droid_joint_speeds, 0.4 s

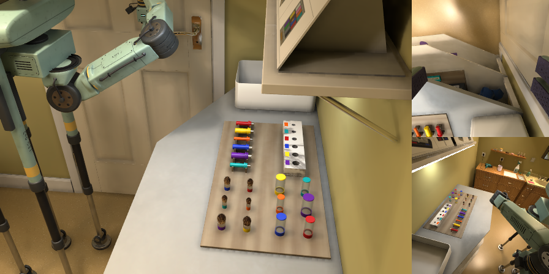R joints -12 115 -68 102 -60 104 -57, 369 406 249, 0 0 -100, 0 100 0, 120. Torso joints 587. Base. Camera 984 -1048 868, -22 79 -57, 97 25 -3

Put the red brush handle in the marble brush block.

[-0.02, 0.01, -0.01, -0.01, 0.00, 0.00, 0.01, 0.00, 0.000, 0.199, -0.130, 0.103]
